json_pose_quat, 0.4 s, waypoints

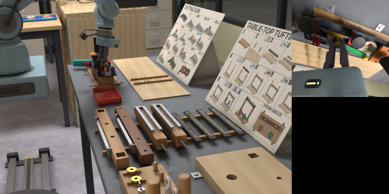R 411 128 842, -18 -10 -98, -49 87 0, 12. Base. Camera 177 -1427 1218, 24 91 -33, 96 -27 -4
{"arm": {"position": [0.411, 0.128, 0.842], "rotation": [0.102, 0.253, -0.962, 0.026], "gripper": 0.012}, "base": [0.000, 0.000, 0.000]}

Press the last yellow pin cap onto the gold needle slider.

{"arm": {"position": [0.411, 0.127, 0.842], "rotation": [0.102, 0.253, -0.962, 0.027], "gripper": 0.027}}
